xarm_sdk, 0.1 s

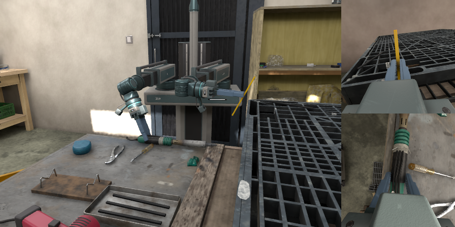R 662 -158 26, 28 41 -87, 96 -17 23, 31. L 688 213 225, 31 95 -3, 95 -31 0, 7. Camera 1628 82 421, -95 -14 -28, -14 99 -2
right.set_servo_cartesian([661.7, -158.3, 26.3, 165.4, -26.0, 86.6])
right.set_gripper_position(333)
left.set_servo_cartesian([687.9, 213.2, 225.2, -177.0, -88.0, 69.0])
left.set_gripper_position(73)

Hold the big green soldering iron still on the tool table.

right.set_servo_cartesian([661.7, -158.5, 26.5, 165.4, -26.0, 86.8])
right.set_gripper_position(287)
left.set_servo_cartesian([665.5, 228.4, 227.6, -169.2, -88.5, 66.2])
left.set_gripper_position(48)
